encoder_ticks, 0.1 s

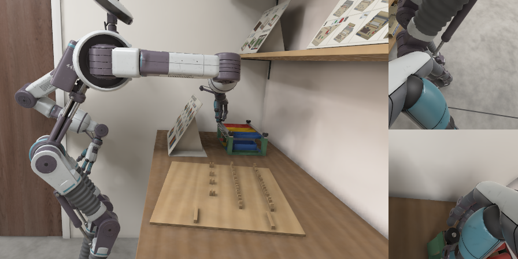R joints 117 22 -102 92 63 -50 46, 792 113 944, 1 -2 -100, 82 58 0, 36, tips 21 30 153, 34 86 154, 9 86 154. L joints -34 35 8 128 50 -87 -62, -4 355 619, -53 33 -78, -1 92 40, 119, tips 21 14 152, 30 -130 154, 6 -130 154. Torso joints 454. Base. Camera -115 -1417 1280, 42 88 -23, 91 -42 6
3377,2300,883,3095,2770,1479,2576,36,21,30,153,34,86,154,9,86,154,1656,2450,2138,3504,2612,1061,1348,119,21,14,152,30,-130,154,6,-130,154,454,0,0,2048

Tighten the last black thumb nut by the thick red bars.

3364,2313,899,3055,2927,1551,2287,36,21,29,153,34,87,154,9,86,154,1656,2450,2137,3504,2612,1060,1348,119,21,14,152,30,-130,154,6,-130,154,455,0,0,2048
